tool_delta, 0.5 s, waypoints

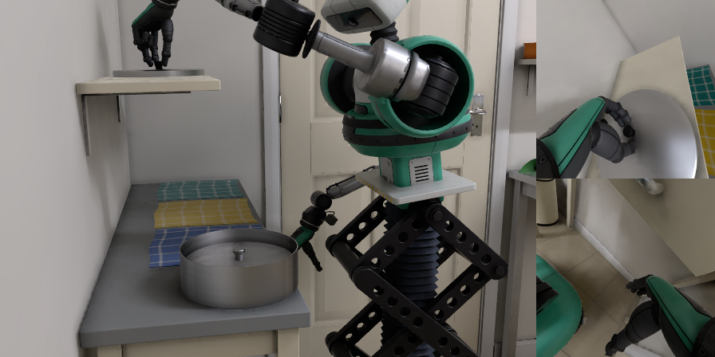R 84 607 1523, 16 99 6, -93 17 -32, 96, tips 15 -12 123, 21 106 124, 4 106 125, -13 107 122, -28 104 102. L -259 -5 1350, -1 100 -2, 69 -1 -73, 30, tips 15 -25 124, 24 -70 125, 6 -71 125, -10 -40 65, -22 -39 59. Base. Camera 1211, 0 21 98, 100 2 0

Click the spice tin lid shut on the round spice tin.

R500500500t500500500 L501500508500500500503t500503500i500498500m500498500r500500501l500500500 B500500500
